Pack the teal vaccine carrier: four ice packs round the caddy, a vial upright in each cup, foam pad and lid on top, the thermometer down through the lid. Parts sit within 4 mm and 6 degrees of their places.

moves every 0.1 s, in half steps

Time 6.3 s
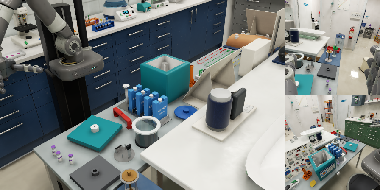C532 R363626498581507441442493419152t500408676i530590678m500590678r470590678e354549587

Rt500501500i500499500m500499500r500499500
R509502497501500501500t500505500i500495500m500495500r500495500
R524504493503502503500t500505500i500495500m500495500r500495500
R543508489504504507500t500511500i500489500m500489500r500489500
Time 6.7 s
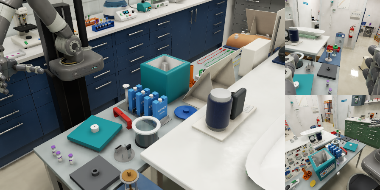C532 R367627497580509441441493420149t500413676i530585679m500585679r470585679e356548588

R560512487507504510500t500508502i500497501m500497501r500497501
R577516484511506514500t500501499i500498499m500498499r500498499
R589520483514508517500t500506499i500493499m500493499r500493499
R599522484515508519500t500507498i500490499m500490499r500490499
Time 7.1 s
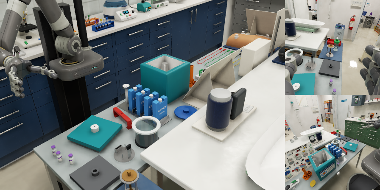C532 R384631493576522439438494421133t500420677i530577678m500577678r470577678e366544591

R602522487515510519500t500509499i500489500m500489500r500489500
R603524491517510520500t500508500i500488500m500488500r500488500
R603524497517510520500t500507500i500488500m500488500r500488500
R603526503518510521500t500506500i500490500m500490500r500490500
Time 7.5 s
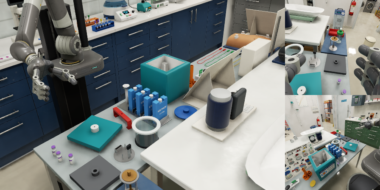C532 R407637491568540438434495425110t500429676i530562678m500562678r470562678e378541600

R603528508518510521500t500507500i500495500m500495500r500495500
R602528515521512521500t500508500i500497500m500497500r500497500
R600528520521512521500t500501500i500497500m500497500r500497500
R590526524520510520500t500510501i500493500m500493500r500493500
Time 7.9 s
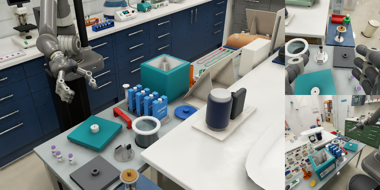C532 R429644494556559441429496429100t500434676i530558678m500558678r470558678e385539609

R576524526518508519500t500503500i500499500m500499500r500499500
R566520528515508516500t500508500i500498500m500498500r500498500
R553516526513506513500t500501499i500503500m500503500r500503500
R539514523511504509500i500503500m500503500r500503500
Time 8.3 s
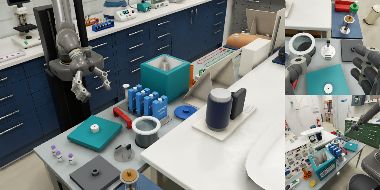C532 R442649499546571446426496433093t500440676i530556678m500556678r470556678e387539611

R531512520510504507500
R529512519510504507500
R529512519510504507500
R529512519510504507500
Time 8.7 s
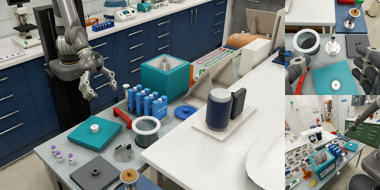C532 R448651504540577450424497435096t500439676i530558678m500558678r470558678e389539611

R528512523508504506500
R527512524508504506500
R527512527510504507500
R525510526510504507500
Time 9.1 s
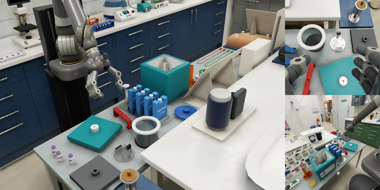C532 R454654509535582454423497437096t500439676i530558678m500558678r470558678e390539610

R527512524510504507500
R532516536513506510500
R543522553517508512500
R549524567520508514500
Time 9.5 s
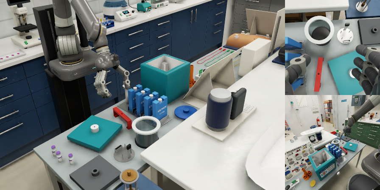C532 R463658519527589462420498440096t500439676i530558678m500558678r470558678e392539607

R547528577521508516500
R546530584522510514500
R543528590522510514500
R537528592522508514500
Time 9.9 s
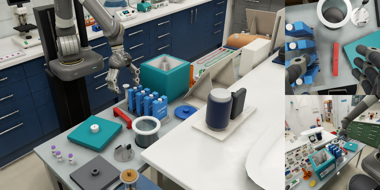C532 R472665538514596476416498446096t500439676i530558678m500558678r470558678e396541602

R533528594522508512500
R529526595522508512500
R523526595521506510500
R520524589520506509500
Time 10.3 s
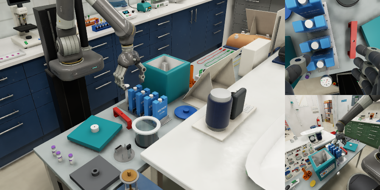C532 R478671559505599490413499451096t500439676i530558678m500558678r470558678e402542598

R515520578517506509500
R511516562513504507500
R505512545510502504500
R504508530507502501500
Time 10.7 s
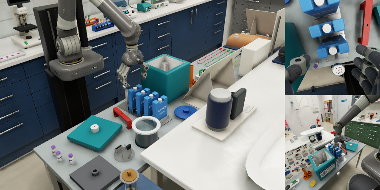C532 R480674572500600499411499454096t500439676i530558678m500558678r470558678e406543597

R501504513
hold
hold
R497510500
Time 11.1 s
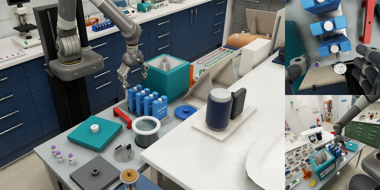C532 R480674573500600499411500454096t500439676i530558678m500558678r470558678e406544596

R494524500
R493534499501498501500
R494536497
R496534499e512510475
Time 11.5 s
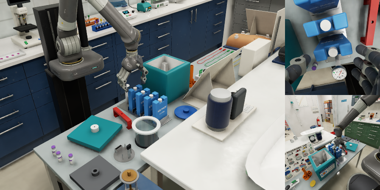C532 R479682573499600500412500453096t500439676i530558678m500558678r470558678e409545593

R499528501t500505500i500496500m500496500r500496500
R500518500t500513500i500488500m500488500r500488500
R500508500i500488500m500488500r500488500
R500504500t500502500i500499500m500499500r500499500
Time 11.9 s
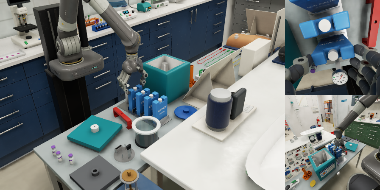C532 R479685573500600500412500453078t500447676i530552678m500548678r470548678e411547589

Rt500512499i500494500m500497500r500497500
Rt500524496i500487499m500491499r500491499
Rt500532493i500482498m500485498r500485498
Rt500527495m500489499r500489499
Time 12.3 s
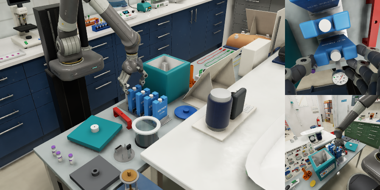C532 R479685573500600500412500453061t500455675i530557678m500540677r470539677e411547589

R499500499t500525496i500475498m500489499r500489499
Rt500517498i500475499m500494500r500496500
R499494499t500510499i500478499m500499500r500501500
R500484500t500505500i500482500m500504501r500507501e499482501
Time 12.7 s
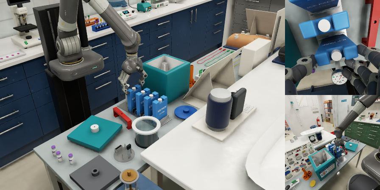C532 R479685573499600500412500453060t500455676i530558678m500538677r470535677e411547590

R500470500t500503500i500484500m500506501r500508501e501468499
R500458500t500503500i500485500m500507501r500507501e500458500
R500448500t500503499e494454506
R500442500t500503499i500488499m500501499e491452508
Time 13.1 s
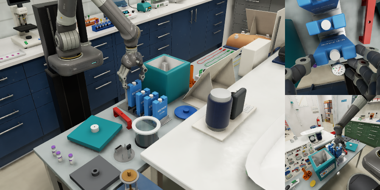C532 R479675573500600500412500453070t500451676i530555679m500544678r470542678e410538590

R500450500t500505499i500488499m500499499e494456506
R500458500t500508500i500485499m500497500r500499500e497460503
R500462500t500513499i500484499m500496500r500497500e500462500
R500460500t500514499i500483499m500496500r500496500e499460501
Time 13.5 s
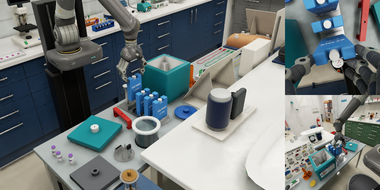C532 R479666573500600500412500453067t500450676i530554679m500541678r470541678e410529590

R500460500e499460501
R500458500t500512499i500485499r500499500e499460501
R500460500t500510499i500486499m500500499e500460500
R499460499t500508499m500501500r500502500e499460501
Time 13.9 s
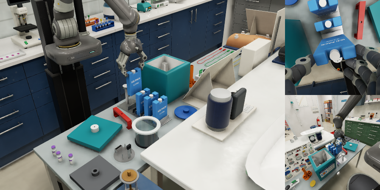C532 R479657573500600500412500453065t500451676i530554679m500540677r470539678e410521590

R499460499i500487499e499460501
R500460500t500506499i500488499m500502500r500503500e499460501
R500458500m500502500e499460501
R500460500e499460501
